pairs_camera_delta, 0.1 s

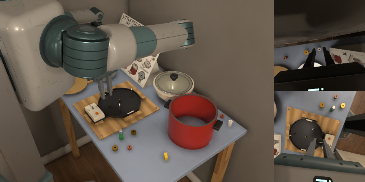R -145 16 1276, 3 77 64, -76 43 -49, 29. L -250 -259 1725, -6 69 72, 82 -38 43, 33. Base. Camera 961, -2 -77 -64

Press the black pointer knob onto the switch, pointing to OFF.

R: position x=-67 y=+19 z=+15 rotation rx=+0.8 ry=+7.9 rz=+6.9 grip=-29 | L: position x=+0 y=+0 z=+0 rotation rx=+0.0 ry=+0.0 rz=+0.0 | base forward=+0 left=+0 turn_left=+0.0
